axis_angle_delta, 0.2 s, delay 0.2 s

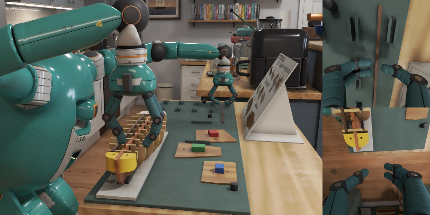R 435 -466 166, 2 1 -100, 100 0 2, 34, tips 0 -26 145, 12 25 146, -12 25 147. L 614 473 30, 0 0 -100, 100 0 0, 18, tips 0 18 130, 12 -17 131, -12 -17 131. Base. Camera 597 -1119 384, -16 96 -23, 99 16 0

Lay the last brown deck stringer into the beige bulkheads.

right gripper: 3.4; thumb: 0.0 0.0 0.0; index: 0.0 0.1 0.0; middle: 0.0 0.0 0.0
left position: 0.1 0.0 -1.8; rotation: -0.66 -0.75 0.05 0.5; gripper: 1.7; thumb: 0.0 -0.1 0.0; index: 0.0 0.1 0.0; middle: 0.0 0.1 0.0
